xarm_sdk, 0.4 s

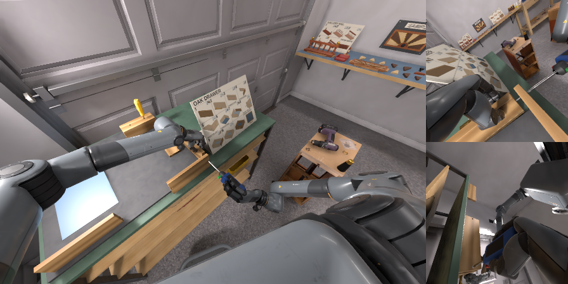R 363 -187 39, 90 43 8, -40 74 55, 36, tips 12 19 122, 26 69 125, 6 75 125, -14 64 120. L 570 -104 77, -4 -5 -100, -34 94 -3, 11, tips 17 -33 123, 25 -61 124, 6 -60 124, -14 -59 121. Base. Camera 123 -27 635, 62 -22 -75, -33 -94 0
right.set_servo_cartesian([363.2, -187.4, 39.0, 81.4, 56.5, 108.2])
right.set_gripper_position(318)
right.move_thumb(12.1, 19.4, 122.3)
right.move_index(25.5, 69.1, 124.6)
right.move_middle(5.6, 74.5, 124.7)
right.move_ring(-14.1, 64.0, 120.4)
left.set_servo_cartesian([569.7, -103.8, 77.0, -178.0, -3.3, -159.9])
left.set_gripper_position(99)
left.move_thumb(16.8, -33.2, 122.8)
left.move_index(24.8, -61.2, 124.3)
left.move_middle(5.6, -60.5, 124.2)
left.move_ring(-13.7, -59.3, 121.4)
base.move(0.0, 0.0, 0.0)

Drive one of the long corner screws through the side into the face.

right.set_servo_cartesian([364.8, -186.8, 38.3, 82.8, 56.6, 109.3])
right.set_gripper_position(181)
right.move_thumb(21.1, 65.4, 103.7)
right.move_index(23.7, 42.7, 114.6)
right.move_middle(5.6, 58.8, 119.6)
right.move_ring(-14.1, 60.9, 119.4)
left.set_servo_cartesian([570.1, -103.5, 76.7, -178.1, -3.4, -159.8])
left.set_gripper_position(0)
left.move_thumb(23.8, -75.0, 98.1)
left.move_index(22.8, -35.0, 111.9)
left.move_middle(5.6, -46.2, 117.7)
left.move_ring(-12.7, -50.2, 118.4)
